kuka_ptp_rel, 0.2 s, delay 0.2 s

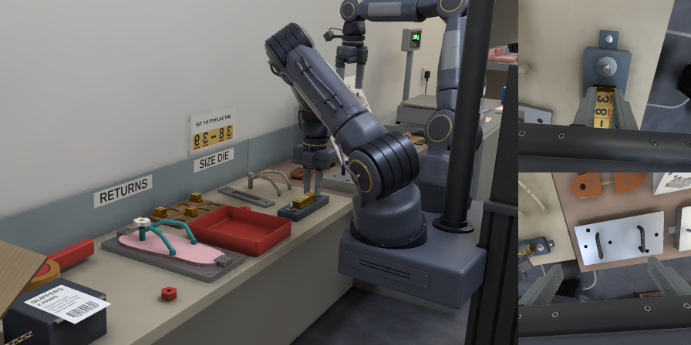R joints 18 13 13 79 -23 87 -5, 443 -365 1101, 0 0 -100, 0 -100 0, 110. L joints -24 59 25 92 -46 56 -11, 396 -101 845, 0 0 -100, -100 -9 0, 21. Torso joints 490. Camera -426 1311 1351, 56 -78 -27, -81 -59 4

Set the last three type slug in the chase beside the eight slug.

L: PTP_REL {A1 -0.06, A2 0.09, A3 -0.03, A4 -0.05, A5 -0.02, A6 -0.04, A7 0.05}
L: GRIP(33.4)
